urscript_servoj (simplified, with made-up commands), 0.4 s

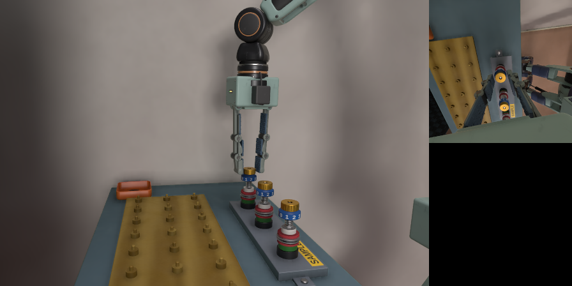R joints 56 15 19 111 -6 55 -133, 359 -275 967, 0 0 -100, -99 -15 0, 36. Torso joints 304. Base. Camera 568 377 1125, -19 -97 -17, -98 20 1
servoj([0.9861, 0.2608, 0.3324, 1.9317, -0.0997, 0.9631, -2.3266])
rq_move(188)
set_torso([0.304])
set_base([0.000, 0.000, 0.0000])

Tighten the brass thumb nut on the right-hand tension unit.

servoj([1.0473, 0.2678, 0.4059, 1.9332, -0.1256, 0.9633, -2.8278])
rq_move(223)
